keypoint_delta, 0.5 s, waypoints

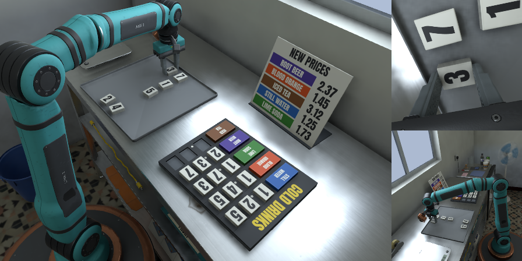R -98 708 1054, 0 100 0, -81 0 -58, 43. Camera 730, 0 70 71, 100 0 0

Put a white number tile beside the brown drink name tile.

R501482499490500494507500507
